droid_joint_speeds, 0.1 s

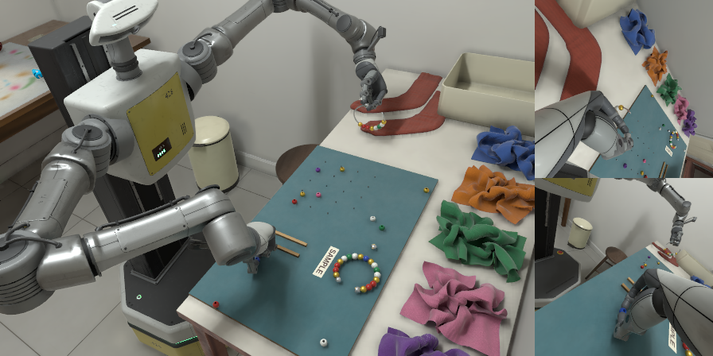R joints 73 79 -69 120 123 -57 -50, 519 -224 19, 0 2 -100, -13 99 2, 0, tips 18 40 122, 19 63 123, 7 47 74, -10 44 66. L joints 82 95 -83 109 142 -42 80, 603 307 139, 1 -98 -17, -58 -14 80, 1, tips 17 -39 134, 17 -63 135, 7 -49 68, -11 -47 60. Torso joints 512. Camera 888 -717 786, -41 64 -65, 89 45 -11

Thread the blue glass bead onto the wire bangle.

[0.15, -0.02, 0.12, 0.03, 0.09, -0.01, 0.25, 1.00, 0.000, 0.000, 0.000, 0.000, 0.000, 0.000, 0.000, 0.000, -0.011, 0.000, 0.010, -0.011, 0.00, 0.00, 0.00, -0.01, 0.00, 0.00, -0.01, 1.00, 0.000, 0.000, 0.000, 0.000, 0.000, 0.000, 0.000, 0.000, 0.000, 0.000, 0.000, 0.000, 0.000]
